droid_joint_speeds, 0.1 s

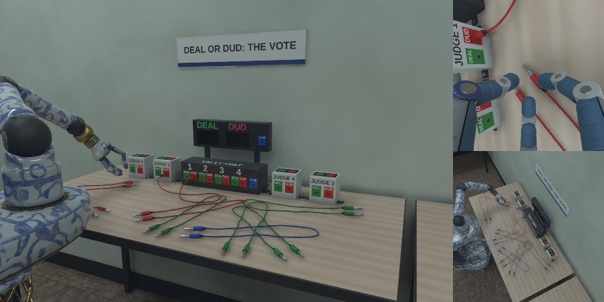R joints -69 68 -55 87 16 38 -104, 597 188 86, 43 -47 -78, -53 57 -63, 26, tips 0 -21 147, 18 11 147, -18 11 147. Torso joints 506. Base. Camera -569 -875 489, 88 43 -21, 44 -90 -2

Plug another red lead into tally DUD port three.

[0.11, 0.40, -0.05, -0.75, 0.19, 0.67, 0.45, 0.81, 0.000, 0.000, 0.000, 0.000, 0.000, 0.000, 0.000, 0.000, 0.000, 0.004, 0.000, 0.000, 0.00]
